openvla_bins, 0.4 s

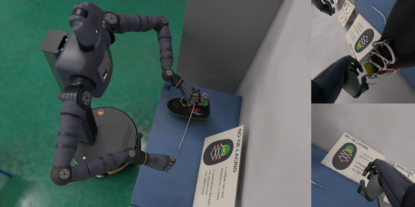R 66 294 1518, 48 38 79, 86 -4 -51, 5, tips 18 33 107, 18 61 108, 6 44 74, -10 40 66, -21 39 60. L 255 -35 1686, 96 11 25, -2 -89 46, 5, tips 18 -32 106, 18 -62 108, 7 -43 74, -10 -40 65, -22 -40 58. Base. Camera 1637, 4 -49 -87

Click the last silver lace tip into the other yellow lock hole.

128 128 128 128 128 128 13 128 128 128 128 128 128 128 128 128 128 128 128 128 128 128 108 121 114 128 128 128 42 127 134 128 127 124 128 128 128 128 128 128 128 129 129 130 128 128 128
